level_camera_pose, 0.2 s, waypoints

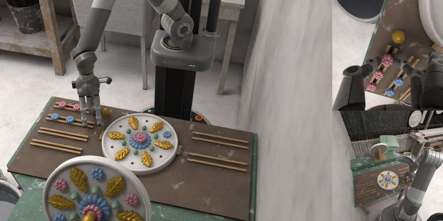R -288 1136 1153, 0 100 0, 18 0 -98, 29, tips 0 -28 175, 30 112 167, 0 24 178, -30 112 167. Camera 1959, 3 70 71, 100 -4 0
R428784538500600500518500402029t500500500i500500500m500500500r500500500

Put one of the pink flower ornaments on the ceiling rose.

R438772536500600500537500407014t500507498i500492505m500489497r500487508
